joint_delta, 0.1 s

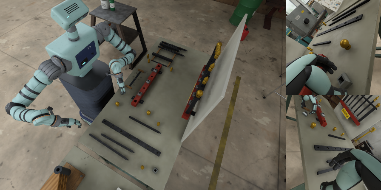R joints -22 61 43 127 121 -96 7, 302 -421 141, 0 0 -100, 82 58 0, 39, tips 12 13 105, 20 65 106, 6 65 105. L joints 43 27 -55 129 59 -114 86, 358 -1 42, 0 0 -100, -85 53 0, 46, tips 13 -10 105, 20 -69 105, 6 -69 105. Torso joints 263. Base. Camera 798 -531 1015, -23 49 -84, 88 48 4

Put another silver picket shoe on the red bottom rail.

R500500500500500500500499t500500500m500501500 L500501501498498504497499t500500500i500500500m500500500 B500500500
